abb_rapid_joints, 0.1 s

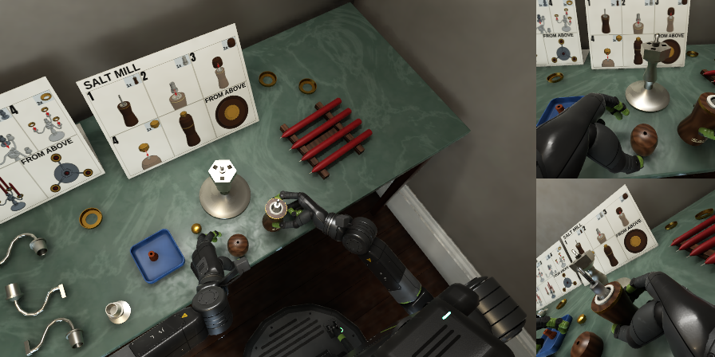R joints -5 10 -12 124 -151 42 -121, 436 -54 61, 32 88 -34, 94 -34 0, 38, tips 16 20 124, 24 72 125, 7 74 125, -10 43 56, -22 42 51. L joints 86 55 -108 135 20 -59 130, 413 100 70, 14 -55 -82, -97 -25 0, 71, tips 14 -4 125, 24 -89 126, 7 -90 125, -10 -41 66, -21 -39 59. Torso joints 274. Base. Camera 170 187 1055, 33 -25 -91, -50 -86 6
T_ROB_R: MoveAbsJ [-4.7,10.4,-12.4,124.1,-150.8,41.7,-121.3], vmax, fine, tool0;
T_ROB_R: g_MoveTo 37.7;
T_ROB_R: Set_thumb [15.6,20.1,124.3];
T_ROB_R: Set_index [24.4,71.8,125.1];
T_ROB_R: Set_middle [6.8,73.7,125.1];
T_ROB_R: Set_ring [-10.3,43.1,56.1];
T_ROB_R: Set_little [-22.2,42.1,51.0];
T_ROB_L: MoveAbsJ [86.2,55.0,-108.4,134.9,19.6,-58.6,130.2], vmax, fine, tool0;
T_ROB_L: g_MoveTo 70.6;
T_ROB_L: Set_thumb [14.4,-3.9,124.7];
T_ROB_L: Set_index [24.1,-89.4,125.8];
T_ROB_L: Set_middle [6.6,-89.6,125.3];
T_ROB_L: Set_ring [-9.8,-40.6,66.1];
T_ROB_L: Set_little [-21.1,-39.3,59.4];
Set_torso [274.1];
Set_base [0.0,0.0,0.0];

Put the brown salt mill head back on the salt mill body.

T_ROB_R: MoveAbsJ [-4.7,10.4,-12.4,124.1,-150.8,41.7,-121.2], vmax, fine, tool0;
T_ROB_R: g_MoveTo 23.2;
T_ROB_R: Set_thumb [20.3,56.0,112.2];
T_ROB_R: Set_index [21.5,53.3,119.5];
T_ROB_R: Set_middle [5.9,58.6,120.1];
T_ROB_R: Set_ring [-10.6,42.5,55.6];
T_ROB_R: Set_little [-21.8,42.1,51.1];
T_ROB_L: MoveAbsJ [85.8,54.6,-108.4,134.6,19.1,-58.7,130.4], vmax, fine, tool0;
T_ROB_L: g_MoveTo 71.2;
T_ROB_L: Set_thumb [14.5,-4.0,124.7];
T_ROB_L: Set_index [24.1,-89.5,125.8];
T_ROB_L: Set_middle [6.6,-89.8,125.3];
T_ROB_L: Set_ring [-9.9,-40.6,66.2];
T_ROB_L: Set_little [-21.7,-39.3,58.8];
Set_base [0.0,0.1,0.0];
